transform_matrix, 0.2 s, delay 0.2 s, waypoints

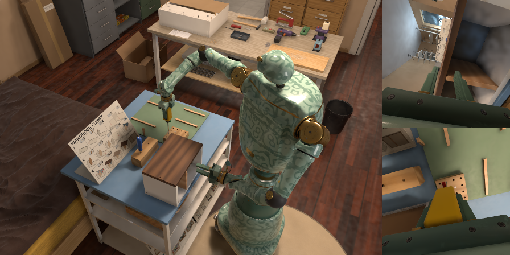R 320 -561 213, 0 -1 -100, -87 -49 0, 42. L 372 -128 183, 53 -85 0, -1 0 -100, 34. Base. Camera 1001 823 1562, -38 -62 -69, -85 52 0
right matrix: 0.492 -0.870 0.003 0.320 -0.870 -0.492 -0.011 -0.561 0.011 0.003 -1.000 0.213; gripper: 0.042
left matrix: -0.847 -0.005 0.532 0.372 -0.532 -0.004 -0.847 -0.128 0.007 -1.000 0.001 0.183; gripper: 0.034
base: 0.000 0.000 0.000

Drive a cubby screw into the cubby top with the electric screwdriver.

right matrix: 0.492 -0.870 0.005 0.318 -0.870 -0.492 -0.011 -0.557 0.012 0.001 -1.000 0.253; gripper: 0.032
left matrix: -0.847 -0.006 0.532 0.372 -0.532 -0.004 -0.847 -0.127 0.007 -1.000 0.001 0.183
base: 0.000 -0.001 0.001
